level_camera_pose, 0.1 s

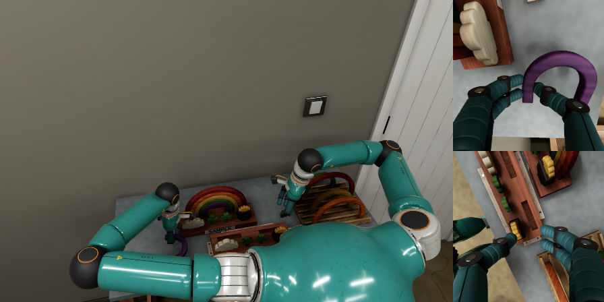R 188 862 759, -23 97 7, 14 -4 99, 33, tips 0 -25 146, 12 25 147, -12 25 147. L -194 953 717, -5 99 11, 0 11 -99, 12, tips 0 14 145, 12 -14 146, -12 -15 146. Base. Camera 1016, 0 63 78, 100 1 0
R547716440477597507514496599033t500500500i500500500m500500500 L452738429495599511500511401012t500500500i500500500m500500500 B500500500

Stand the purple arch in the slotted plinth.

R547712444464593509534505594033 L464732432505598518512518402000t500490495i500507497m500509497
